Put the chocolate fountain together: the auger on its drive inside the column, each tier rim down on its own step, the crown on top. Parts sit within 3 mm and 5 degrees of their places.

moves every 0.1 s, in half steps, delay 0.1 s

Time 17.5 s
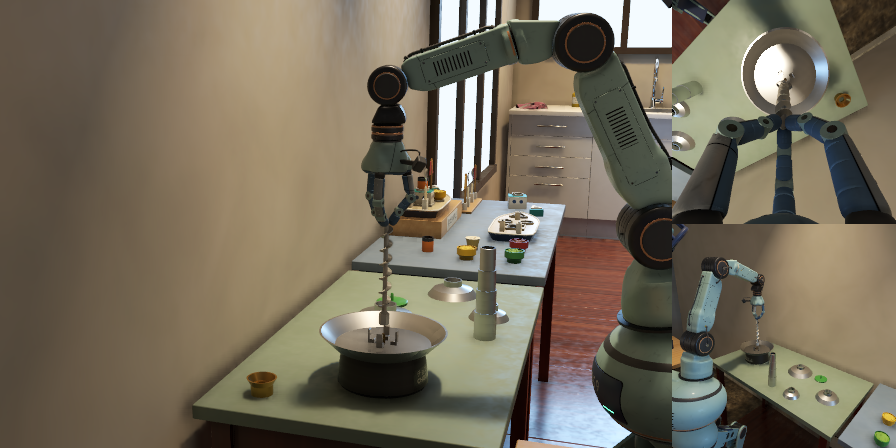C512 R524579633500600500401500488004t500488645i509505644m493505644e608497624

R497510495500506500500i493497497m505496497
R498510496500506500500
R498510496500506500500
R500510497
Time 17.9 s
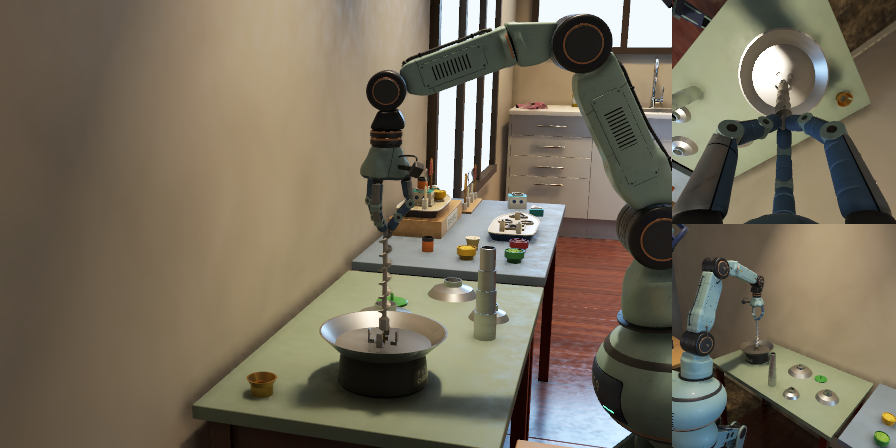C512 R523582632500600500400500493004t500488645i508505645m492505645e607498624

R498510499
R498510499
R500510500
R500500500
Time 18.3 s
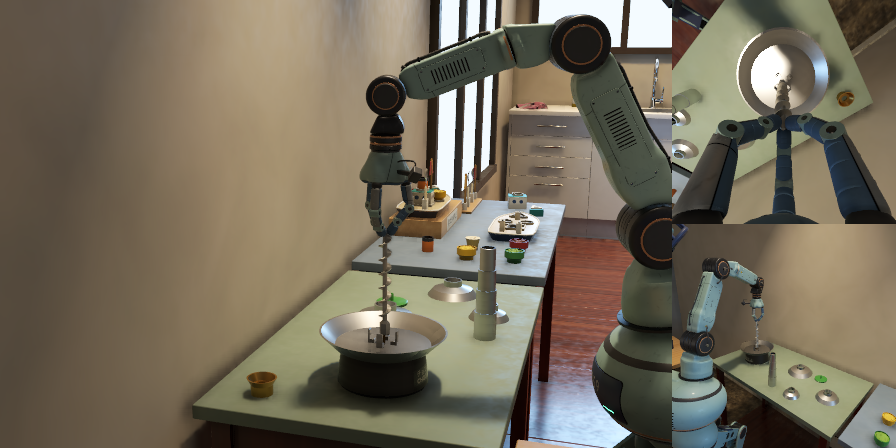C512 R523583632499600500400499493004t500489645i508505645m492504645e607498624

hold
hold
hold
hold
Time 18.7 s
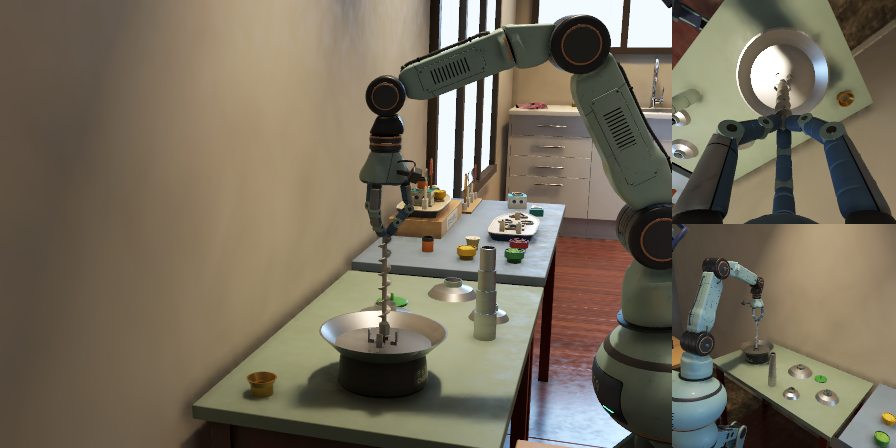C512 R523583632500600500400500493004t500489645i508506645m492505645e607498624

Ri494495496m506497497
hold
R500490503
R499480504
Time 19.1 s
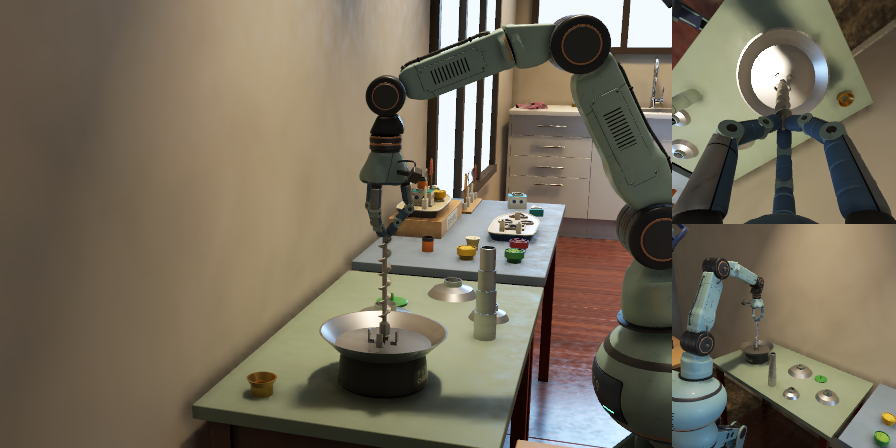C512 R523583632500600500400500493004t500489645i508505645m492505645e607498624

R496476507
R494476510
R495484509
hold
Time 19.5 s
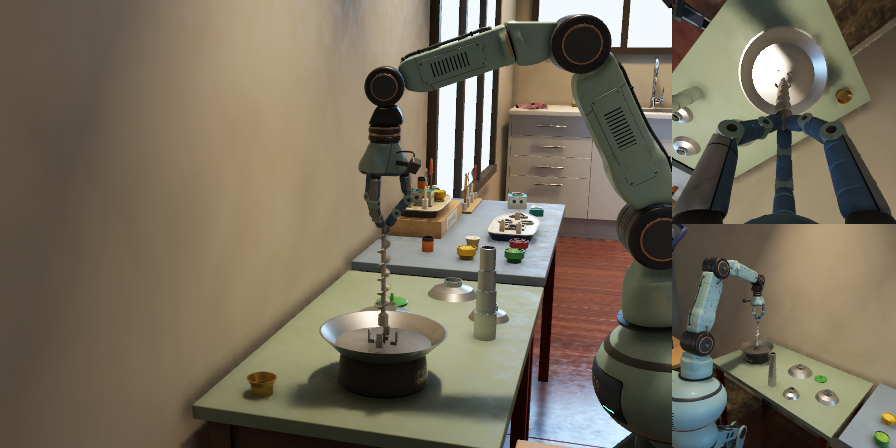C512 R522578634499600500400499494004t500489645i508505645m492505645e607498624

hold
hold
hold
R500502500
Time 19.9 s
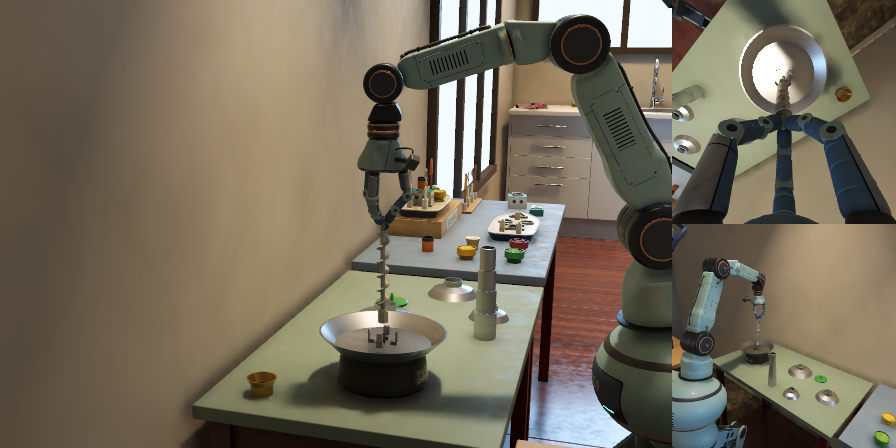C512 R522578634500600500400500494004t500489645i508505645m492505645e607498624

R500506497
R501508496
R502510494500498500500
R504510495
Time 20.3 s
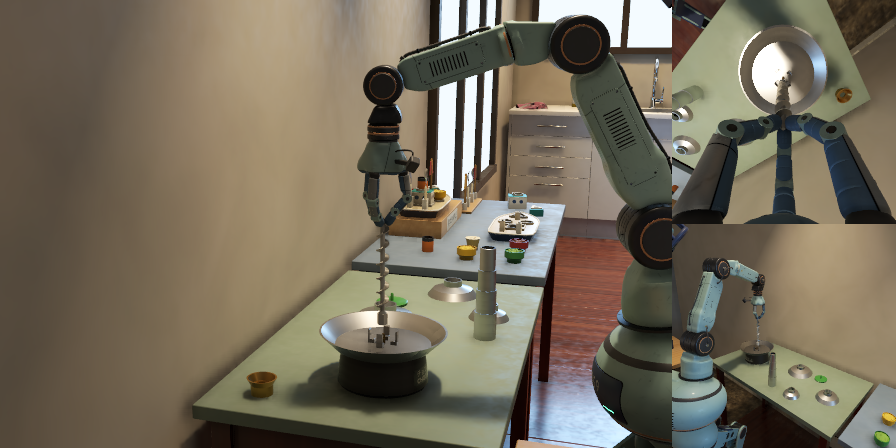C512 R522579633500600500400500493004t500489645i508505645m492505645e607498624

R503510497
R500510497
R501510496
R501510496
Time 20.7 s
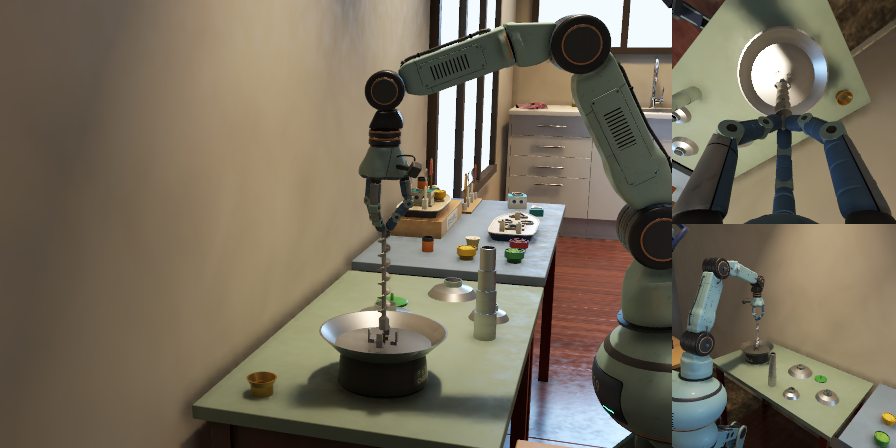C512 R523582632500600500400500493004t500489645i508505645m492505645e607498624

R501510498500498500500
R500512500
R500512500
R500512500
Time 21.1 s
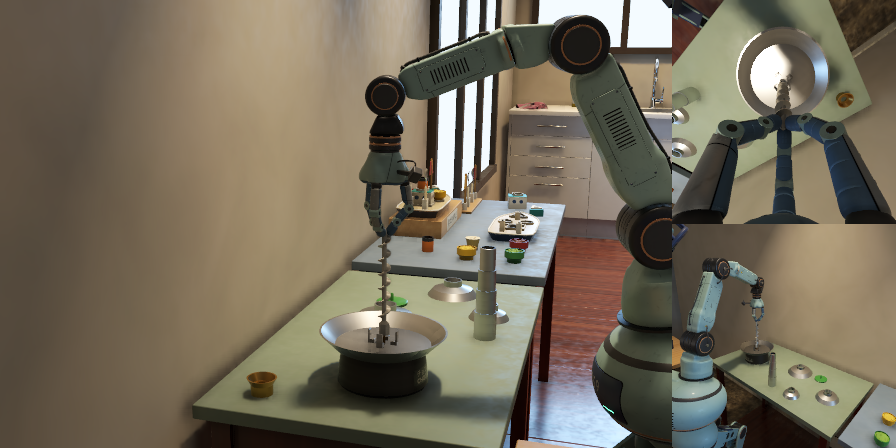C512 R523584632500600500400500492004t500489645i508505645m492505645e606498624

R500510500
R500510500
R500512500
R500512500
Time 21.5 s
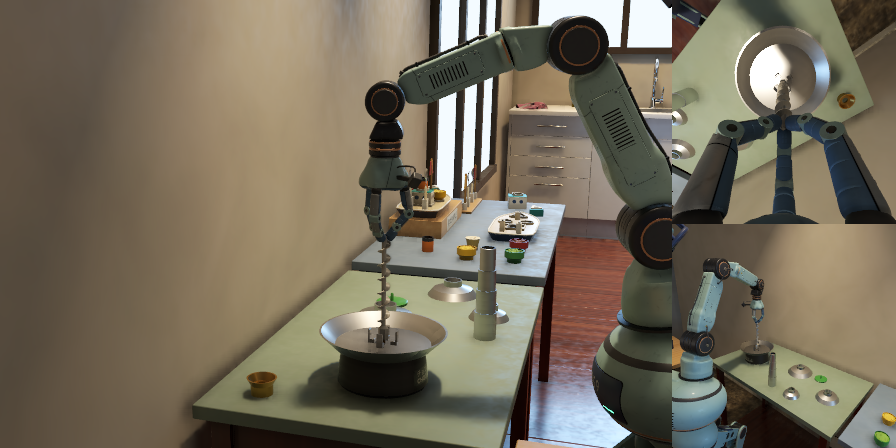C512 R523586632500600500400500492004t500489645i508505645m492505645e606498624

R500510500
hold
hold
Rt500504498m505497497
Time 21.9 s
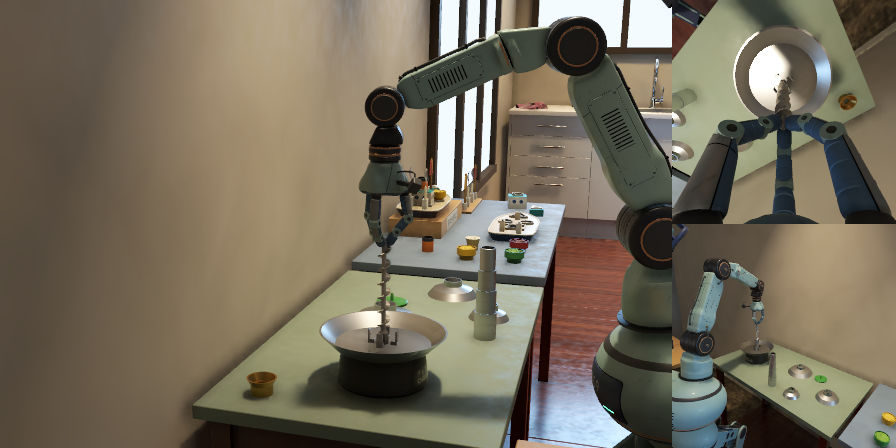C512 R523588632500600500400500492006t500487645i509506645m491505645e605499624

Rt500502500i498498499m502499499
Rt500499500i501500500m499500500
Rt500499500i501501500m499501500
Ri501501500m499501500
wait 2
R500488500
R500474500t500497500i502501500m498501500
R499468510502502504500t500484501i515508501m485508501
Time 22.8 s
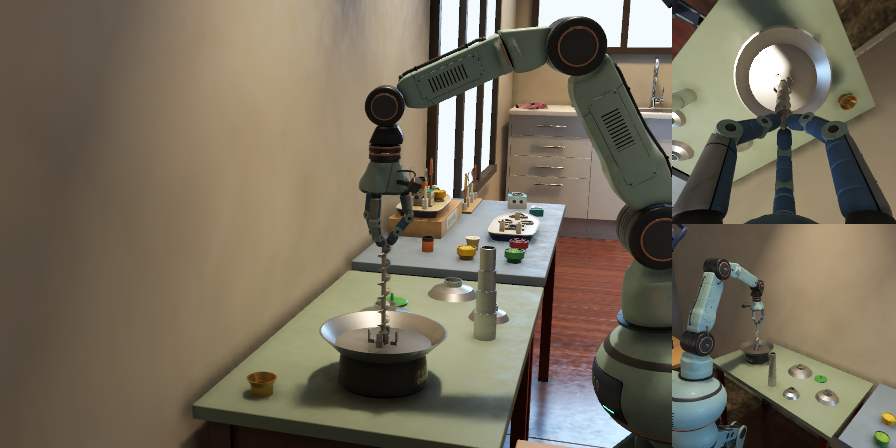C512 R523586632500600500400500492008t500487645i510507645m491506645e606498624

R497472521504502511500t500479501i520511501m480511501
R495482540506502521500m483510501
R493492557509504529500m490506501
R492498567511506533500t500497500i504502500
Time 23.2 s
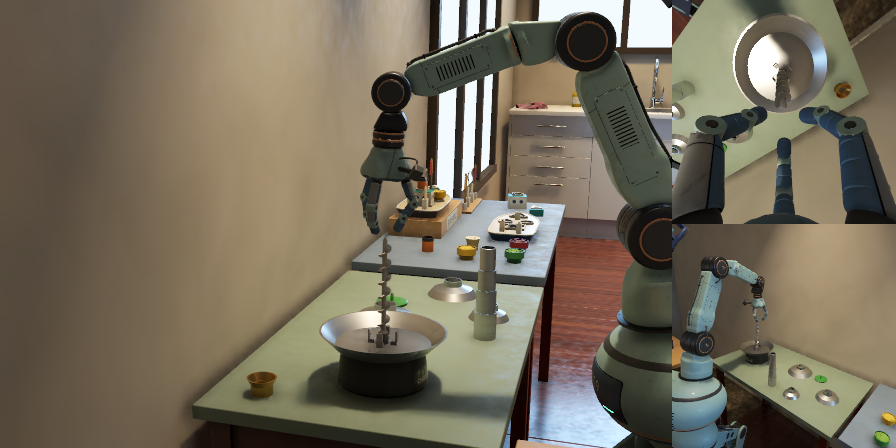C512 R521581639488599503401488493049t500467646i528516646m472516646e613495624

R491500572513506534500m498501500
R493502573515506534500
R499502572518506534500m499500500
R511502573520506533500
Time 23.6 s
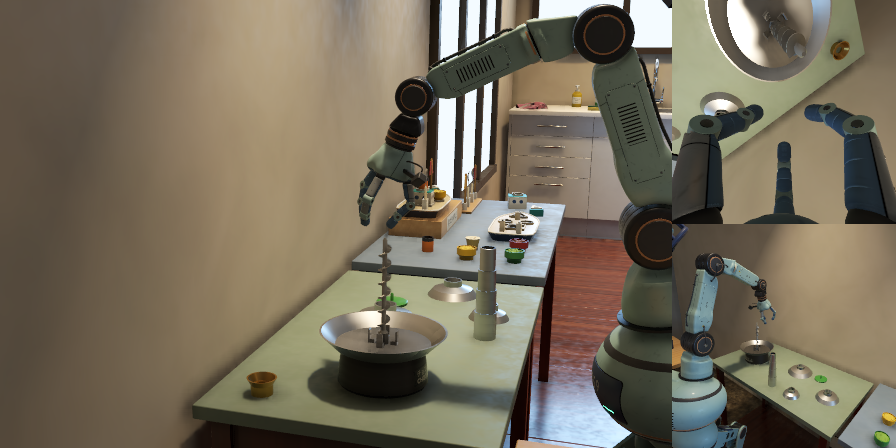C512 R519581655463592513407464495054t500465646i530518646m470518646e621492624

R531504571521506531500
R551506570523508528500
R566506567525508526500
R576506568521510518500
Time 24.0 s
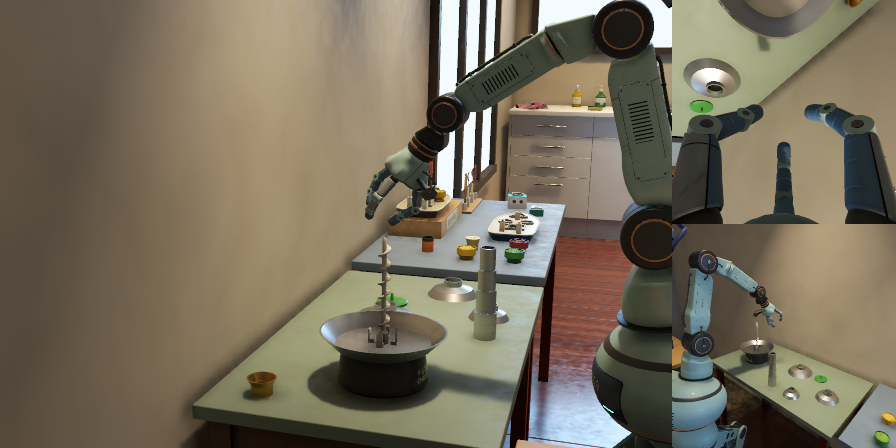C512 R526582671445578529417444492055t500465646i530518646m469518647e631490621

R581506569515514505500
R583510563505516491500
R581514551494518479500
R581516538487520473500
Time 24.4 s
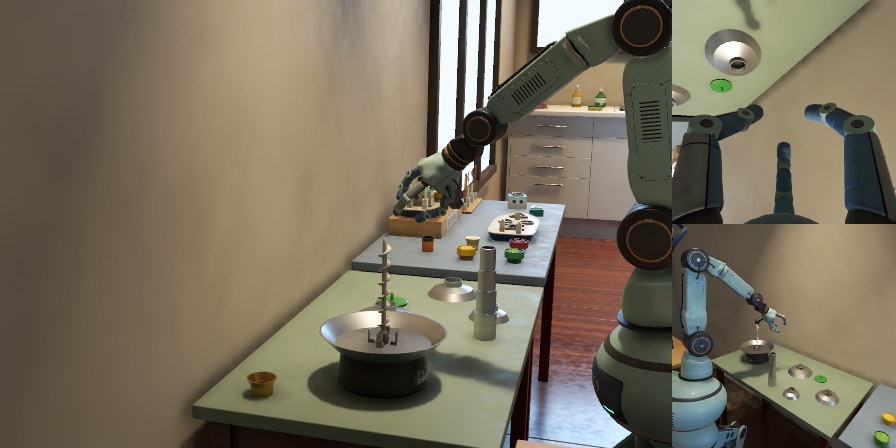C512 R543583685447575540417444496055t500465646i531518646m469518647e636489618

R577518524482518472500
R574520516478516473500
R572520511475518474500
R569518512474518475500
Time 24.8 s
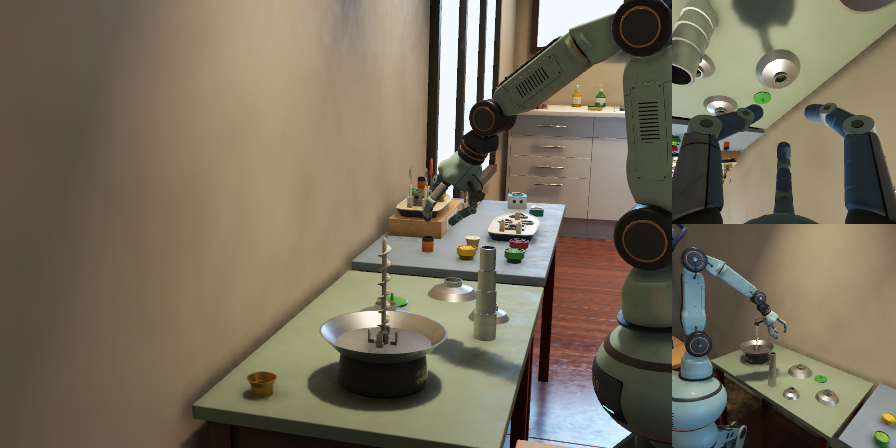C512 R560588690468588534409462514055t500465646i531518646m469518647e635489617

R566518512474516475500
R563518512473516477500
R561518512471518478500
R556516511472518481500
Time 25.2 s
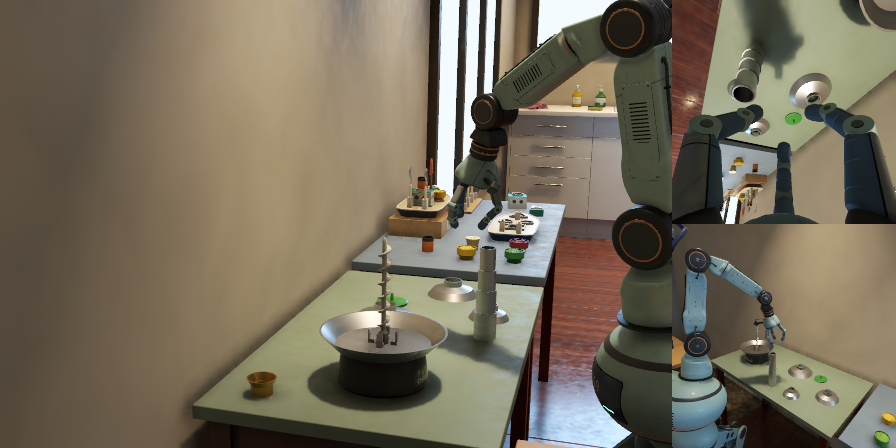C512 R575592693488597519406482531055t500465646i531518646m469518647e630490622

R552514510473516485500
R540512508479512490500
R526508504487508494500
R513504500493504496500
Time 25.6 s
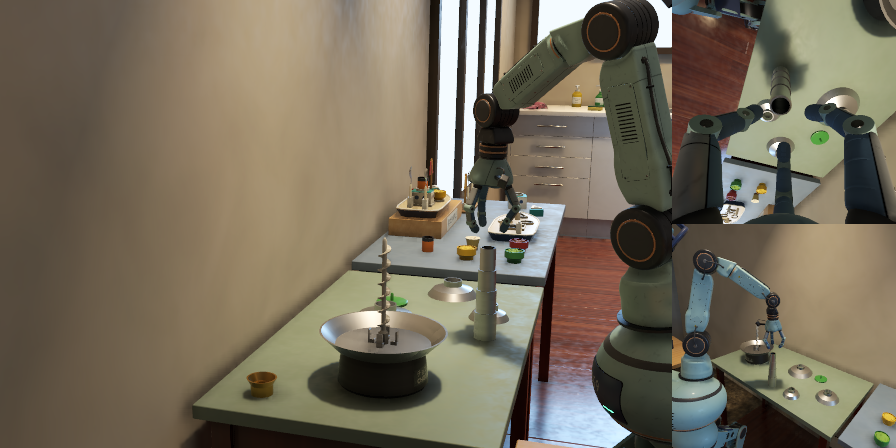C512 R585595695498600502409498542055t500465646i531518646m469518647e626491628

hold
hold
hold
hold
R497510500t500504500i496498500m504498500
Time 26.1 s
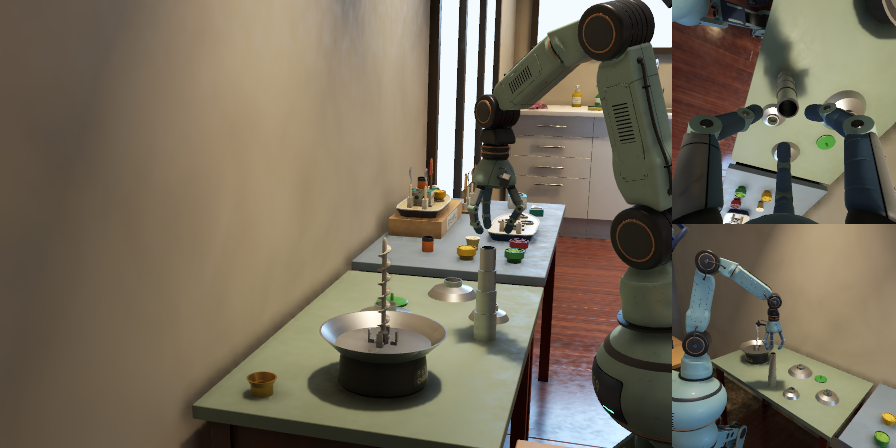C512 R586595695500600500410500543055t500465646i531518646m469518647e625491629

R496522499
R493536499t500504500i496498500m504498500
R493546499t500504500i496498500m504498500
R496550499i496497499m505497499
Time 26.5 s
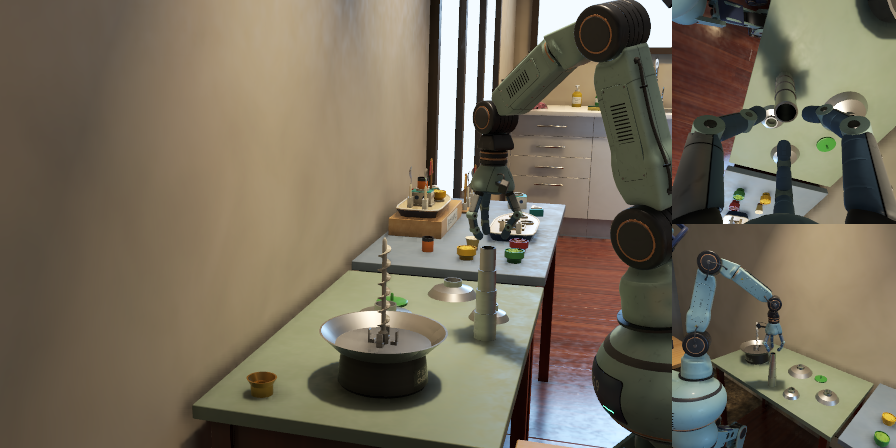C512 R585601694500600500410500543046t500469646i527516646m473516647e623492632

R498542499i498499500m502499500
R500532500t500505499i494496498m507496498
R500522500t500499500i501500500m499500500
R500512500t500499501i501501501
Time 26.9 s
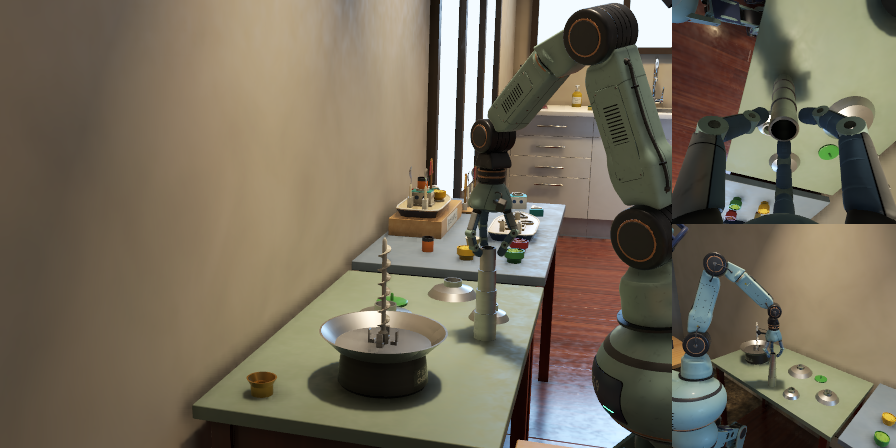C512 R585610694500600500410500543035t500474646i522513645m478513646e620494636

R500504500501500498500m497502501
Ri501501501
hold
hold
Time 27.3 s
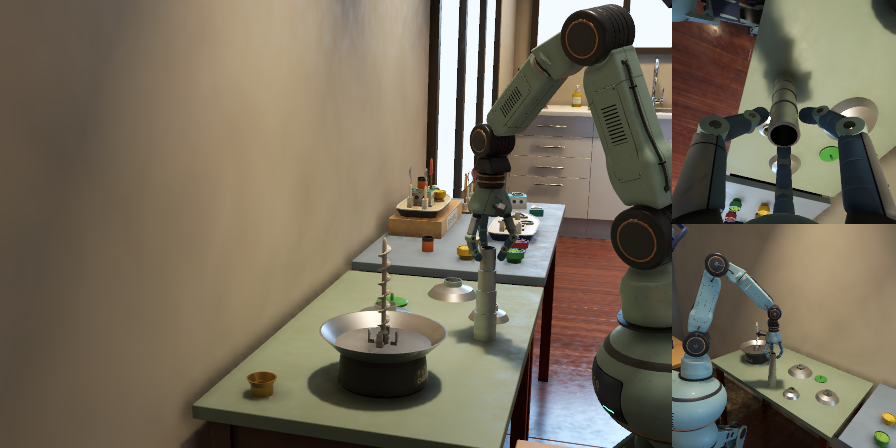C512 R585611694500600500410500543040t500472647i524514647m476514646e620494636

Rt500506500i496497500m504498500
hold
Rt500506500i495497500m504498500
Rt500501500i495497500m504498500
Rt500502499i498499499m501499500
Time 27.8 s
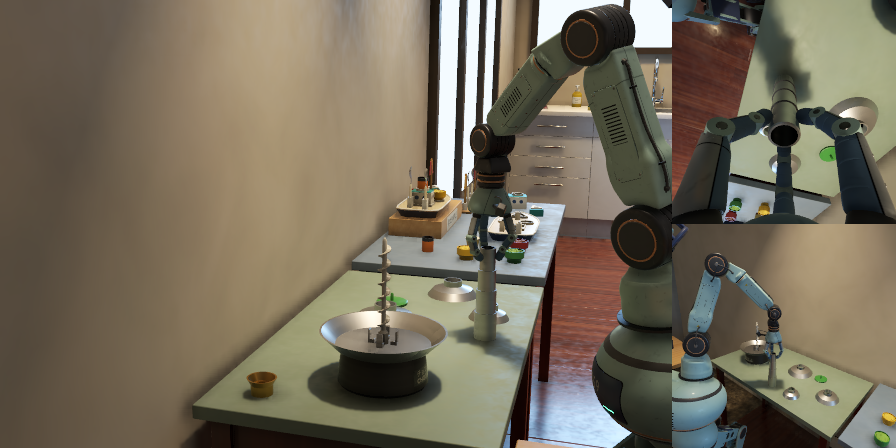C512 R585611694500600500410500543032t500476647i521512647m479512647e620494636

Rt500508497i491495496m508495497
Rt500514494i485491492m515492493
Rt500517492i481489489m519489489
Rt500516493
Ri481489490
Rt500510496i487492494m512493494
hold
Rm513493494
R500492500
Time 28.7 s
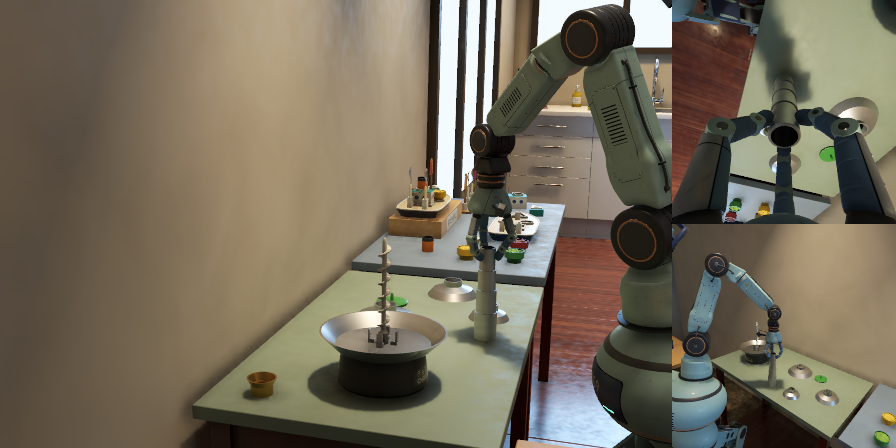C512 R585611694501600500410500543029t500478646i520511646m480512646e620494636

R500482500
R495466496500498500500t500511495i486492493m514492493
R489452491500494500500t500512495i485491492m515492493
R477434480499488502500t500514494i483490491m517491491
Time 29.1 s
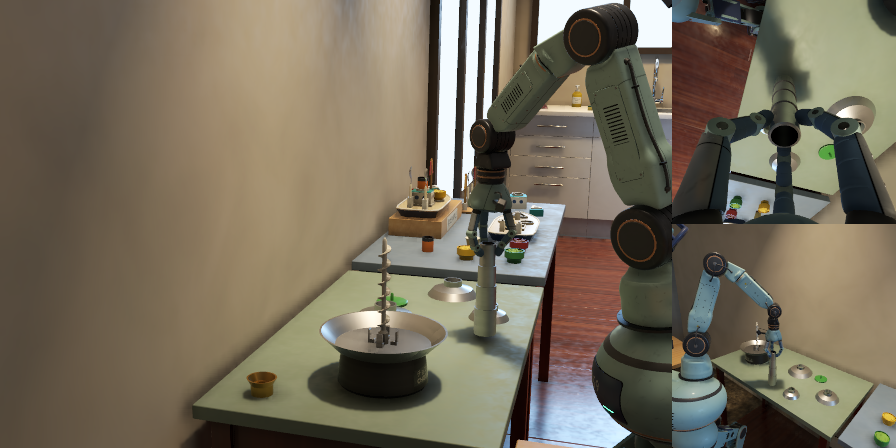C512 R584606694500600500409500542029t500478646i520511646m480512646e622493632

R464424469499480502500t500515493i481489490m518490490
R453420460500474500500
R447420457500472500500
R446420456498470499500
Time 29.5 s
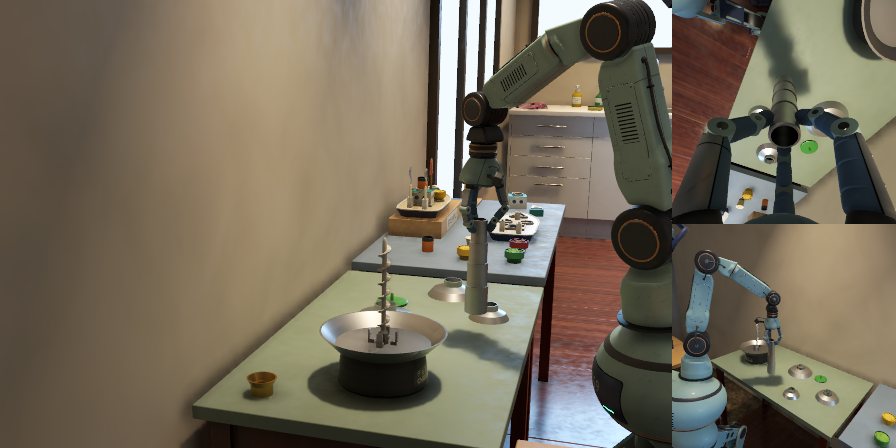C512 R576589686500600501404500527029t500479646i520511646m480512646e627491624

R442422453497470500500
R442424451499472502500
R442424451499472502500
R441426452499472502500
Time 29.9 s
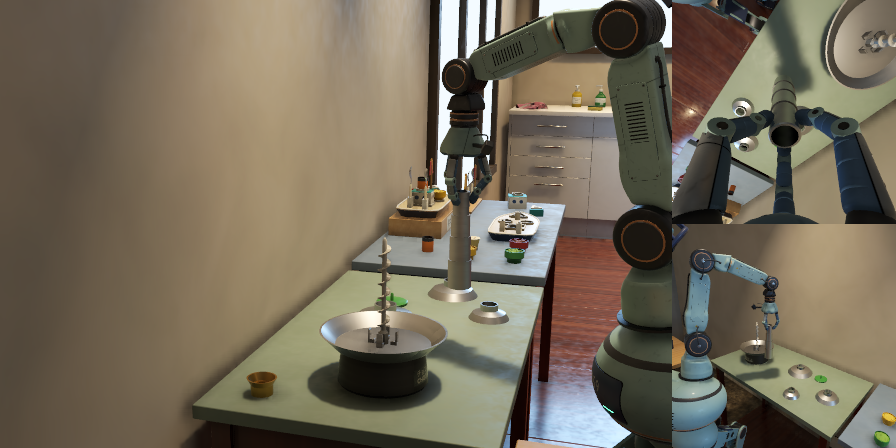C512 R563572675500600500400500505029t500479646i520511646m480512646e630490622

R441426452497472500500
R441426452498472499500
R441426452500472500500
R442426451499472502500
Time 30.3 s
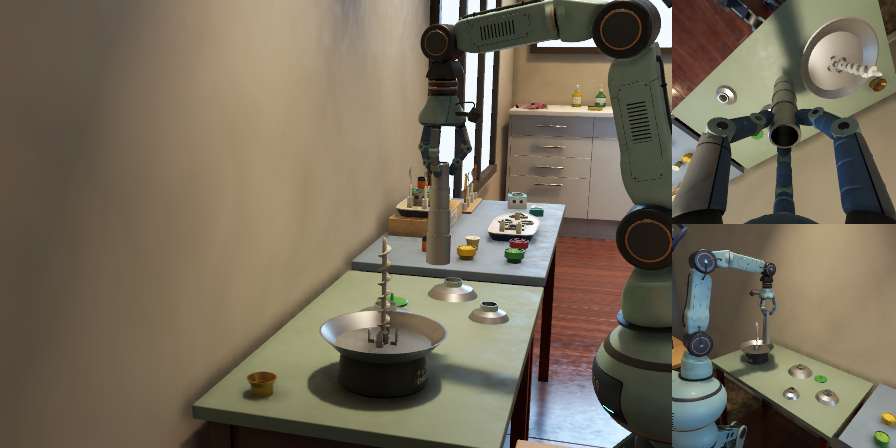C512 R551556664501600500401501484029t500479646i520511646m480512646e626491623

R442426451499470502500
R441426452499470502500
R439426451499472502500
R436432448499472502500
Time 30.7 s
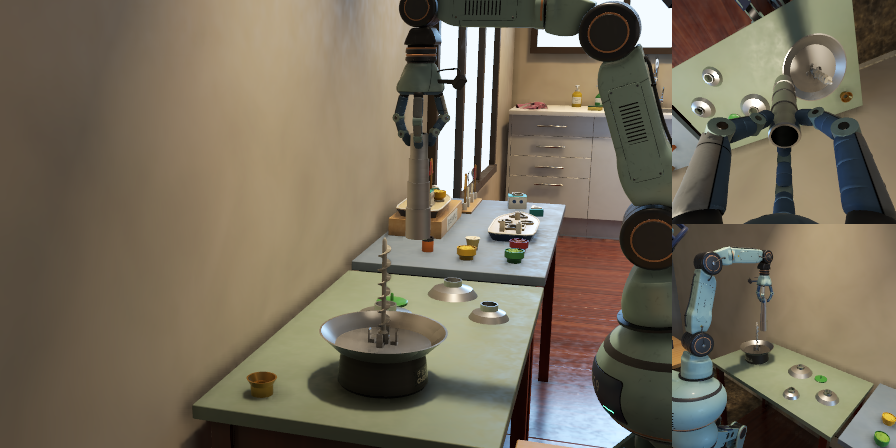C512 R538539653500600500407500463029t500479646i520511646m480512646e617493626

R432446444497472500500
R432468444498474499500
R435492447500476500500
R448508456499482502500
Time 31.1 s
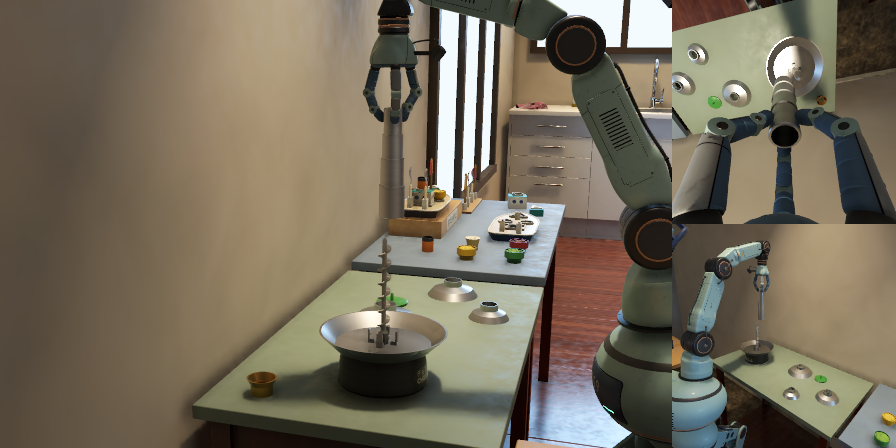C512 R524530641501600500417501445029t500479646i520511646m480512646e601501627

R467512471499488502500
R483508486499492502500
hold
Rt500514494i480490490
